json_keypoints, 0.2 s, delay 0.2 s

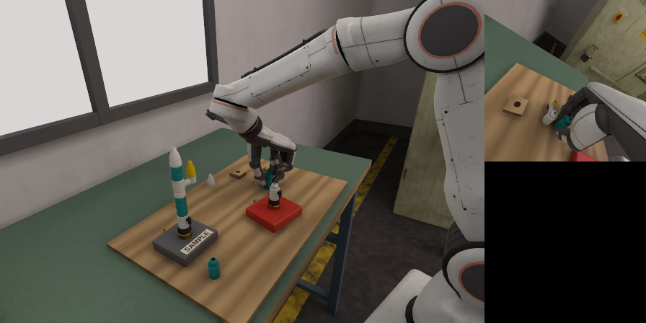R 576 -13 864, -1 -1 -100, -1 -100 1, 13, tips 22 51 175, 34 85 177, 9 84 177, -14 58 86, -30 57 77. Camera 34 520 1290, 70 -57 -43, -64 -77 -2
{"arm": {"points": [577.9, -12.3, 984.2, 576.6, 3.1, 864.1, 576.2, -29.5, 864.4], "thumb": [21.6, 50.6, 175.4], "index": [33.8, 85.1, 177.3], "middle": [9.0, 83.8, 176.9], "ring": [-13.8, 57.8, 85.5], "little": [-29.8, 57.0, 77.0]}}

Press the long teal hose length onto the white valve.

{"arm": {"points": [577.8, -12.7, 985.4, 576.4, -3.6, 865.4, 576.1, -23.6, 865.5], "thumb": [25.5, 85.3, 160.7], "index": [30.4, 66.5, 170.4], "middle": [7.7, 67.2, 168.8], "ring": [-13.8, 59.0, 80.2], "little": [-30.2, 58.5, 72.9]}}
